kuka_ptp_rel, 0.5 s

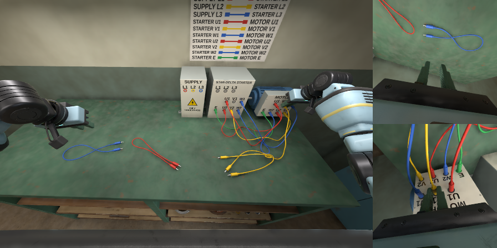R joints 84 40 -26 54 48 -77 -5, 696 -514 955, 50 0 -87, 3 100 1, 10. L joints 95 74 -65 123 64 -83 60, 499 377 1008, 49 9 -87, -20 98 -1, 25. Torso joints 436. Base. Head 0 46. Camera 179 0 1348, 70 0 -72, 0 -100 0

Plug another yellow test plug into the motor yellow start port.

R: PTP_REL {A1 2.06, A2 -1.50, A3 -0.48, A4 -4.22, A5 -0.52, A6 1.22, A7 -1.79}
R: GRIP(24.4)
L: PTP_REL {A1 0.03, A2 -0.34, A3 -0.06, A4 -0.32, A5 -0.08, A6 -0.12, A7 -0.06}
SET_base({forward -0.4, left 0.1, turn_left -0.05})
